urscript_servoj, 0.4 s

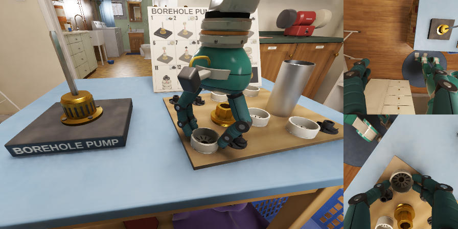R joints 103 57 -89 122 82 -73 44, 393 -104 38, 0 1 -100, 71 70 1, 46, tips 0 -31 145, 12 32 147, -12 32 147. L joints 34 138 1 68 -47 116 -96, 342 509 492, 0 0 -100, 0 -100 0, 126, tips 0 75 145, 12 -74 147, -12 -74 147. Torso joints 414. Base. Head -8 31. Camera 189 -12 206, 85 -11 -52, -13 -99 0
servoj([1.8006, 0.9877, -1.5590, 2.1304, 1.4380, -1.2706, 0.7750]) # right
rq_move(162) # right
set_thumb([0.000, -0.031, 0.145]) # right
set_index([0.012, 0.032, 0.147]) # right
set_middle([-0.012, 0.032, 0.147]) # right
servoj([0.5883, 2.4156, 0.0092, 1.1885, -0.8284, 2.0196, -1.6779]) # left
rq_move(0) # left
set_thumb([0.000, 0.075, 0.145]) # left
set_index([0.012, -0.074, 0.147]) # left
set_middle([-0.012, -0.074, 0.147]) # left
set_torso([0.414])
set_base([0.000, 0.000, 0.0000])
set_head([-0.1325, 0.5425])

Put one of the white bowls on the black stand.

servoj([1.9090, 0.9658, -1.4935, 2.0954, 1.5813, -1.3410, 0.8229]) # right
rq_move(191) # right
set_thumb([0.000, -0.021, 0.143]) # right
set_index([0.012, 0.023, 0.145]) # right
set_middle([-0.012, 0.024, 0.145]) # right
servoj([0.5865, 2.4138, 0.0085, 1.1899, -0.8291, 2.0176, -1.6779]) # left
set_base([0.000, 0.000, -0.0001])
